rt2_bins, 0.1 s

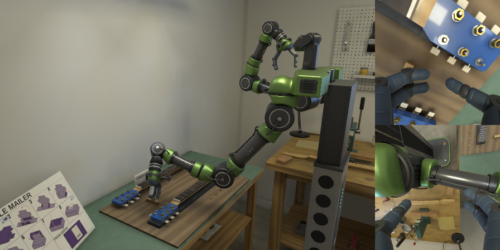R 222 -273 1548, -17 4 -98, 99 0 -17, 90, tips 0 -54 146, 12 53 147, -12 53 147. L 575 471 935, -3 6 -100, -43 90 7, 23, tips 0 21 130, 12 -20 131, -12 -20 130. Base. Camera -280 1441 1672, 54 -79 -27, -82 -57 1

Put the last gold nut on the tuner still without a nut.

0 128 128 128 128 128 128 73 128 128 128 128 128 128 128 128 128 146 120 122 128 129 128 207 128 128 128 128 128 128 128 128 128 128 128 128
